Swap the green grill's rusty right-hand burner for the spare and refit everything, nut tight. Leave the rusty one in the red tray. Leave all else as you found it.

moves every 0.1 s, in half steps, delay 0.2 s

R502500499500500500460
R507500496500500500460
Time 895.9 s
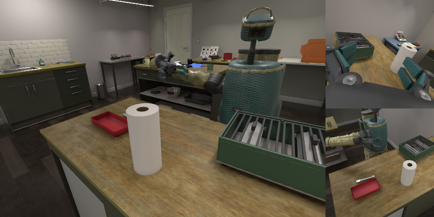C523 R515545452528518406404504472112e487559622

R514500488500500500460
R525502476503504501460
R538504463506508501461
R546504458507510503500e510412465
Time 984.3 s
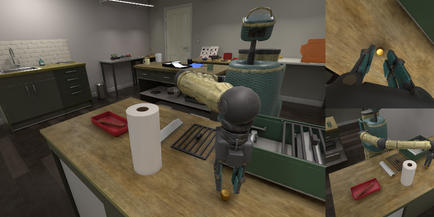C523 R541598336500600500598500478034e527553454

R503524501
R501514502
R500506500
hold
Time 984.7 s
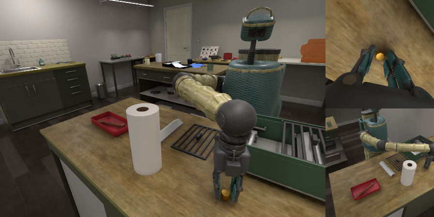C523 R541604336500600500598500478034e526556454

hold
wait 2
R502500499500500500467
hold
R502498499
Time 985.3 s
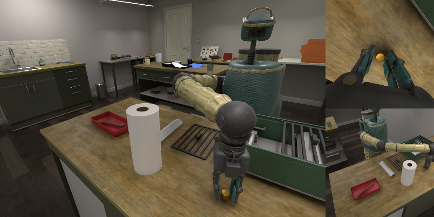C523 R541604336500600500598500478033e526557454

hold
hold
hold
R500490500
R500478500
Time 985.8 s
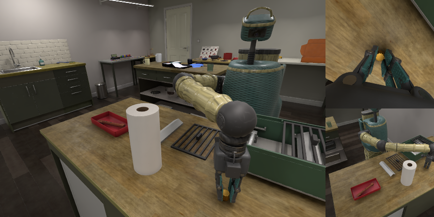C523 R541604336500600500598500478021e526557454

R504456502501498502500
R506438506
R512418511500494500500
R516408521500490500500
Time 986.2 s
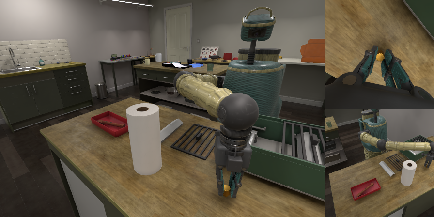C523 R542594337500600500598500480021e528552454

R525410531500486500500
R536416541500480500500
R546426551502474499500
R551436560502472499500
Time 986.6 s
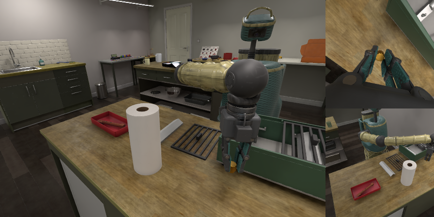C523 R547577342499600499599500490021e527542458

R557452565502468499500
R560470570502466499500
R559488569502468499500
R554504565502470499500
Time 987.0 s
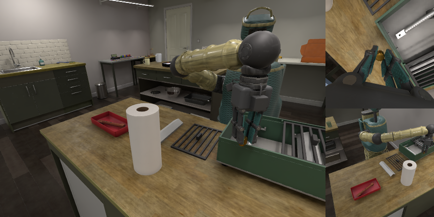C523 R561566358499600499599501516021e521535466

R546524551502474499500
R535538539502480499500
R521546525503488498500
R509544511502494499500
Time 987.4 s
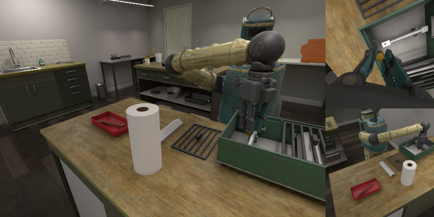C523 R569570368499600499595501531021e515536471

R504534502
R501522502
R501510502
hold
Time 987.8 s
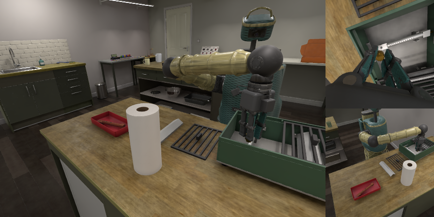C523 R570578369500600500594500534021e513540471

hold
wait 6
R504506502
R505514504
R505528504
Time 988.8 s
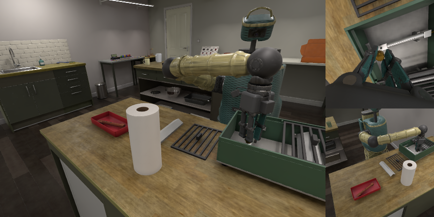C523 R571578369500600500594500534021e513540471

R502536503501500497500
R502536503
R501528502
R500518500
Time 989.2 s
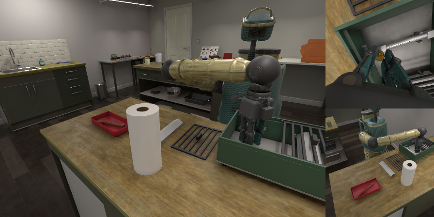C523 R571585370501600500594499534021e511543471

R500512500
R500508500
hold
hold
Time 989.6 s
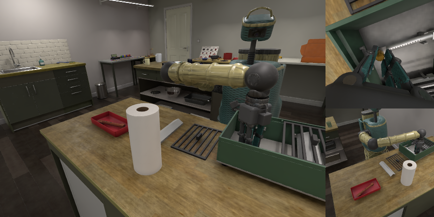C523 R571589370501600500594499534021e510545471

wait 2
R500504500
R500510500500502500500
R500510500500510500500
R498504501501522502500
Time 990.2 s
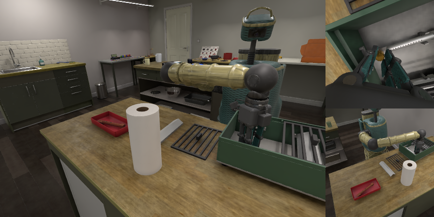C523 R571590370501600500595499532021e510546471

R498502501501534502500
R498502501501546502500
R498502501500558500500
R498502501500570500500
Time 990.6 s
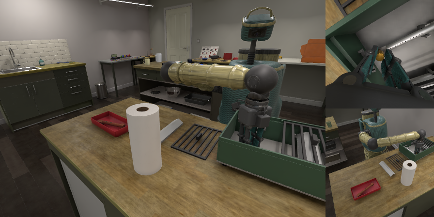C523 R571590370501600500600499505021e511544472

R498502501501586502500
R498502501501598502500
R498504501502604499500
R498504501502606499500
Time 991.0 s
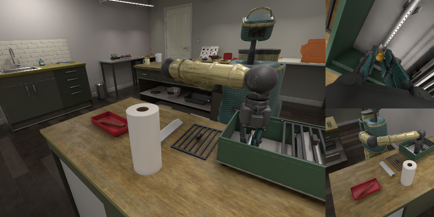C523 R572590370500600499588499452021e512539473

R498504501503606501500
R498504501501606502500
R498504501500606500500
R498504501502606499500
